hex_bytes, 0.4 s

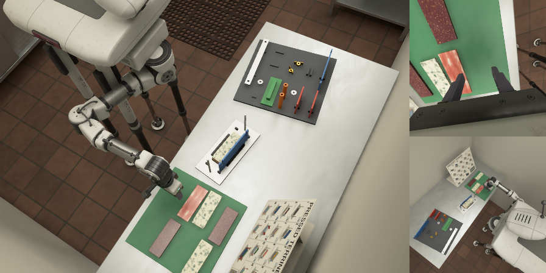R -245 1344 436, 6 100 -5, -81 8 58, 59. Base. Camera 1416, -8 89 44, 100 9 0

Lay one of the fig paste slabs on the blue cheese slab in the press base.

C0D6468387657F27C975A800800800
